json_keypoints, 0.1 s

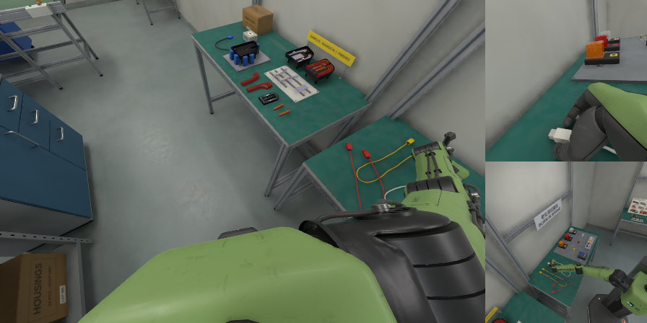R 255 -863 4, 30 -64 -71, -89 -46 4, 17, tips 16 25 124, 15 70 125, 7 43 74, -10 40 66. Base. Camera 115 -11 588, 48 -9 -87, -18 -98 0
{"arm": {"points": [219.7, -786.4, 89.4, 271.5, -854.4, 3.2, 238.8, -871.1, 4.6], "thumb": [16.0, 25.0, 123.9], "index": [15.3, 70.2, 125.4], "middle": [6.6, 43.1, 73.7], "ring": [-10.0, 40.1, 66.2]}, "base": [0.0, 0.0, 0.000]}

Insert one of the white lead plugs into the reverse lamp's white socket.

{"arm": {"points": [219.9, -786.2, 87.7, 271.4, -854.2, 1.3, 238.6, -871.0, 2.8], "thumb": [15.2, 25.9, 124.0], "index": [15.3, 67.6, 125.3], "middle": [6.2, 43.3, 73.5], "ring": [-10.0, 40.3, 65.7]}, "base": [-0.2, 0.0, 0.000]}
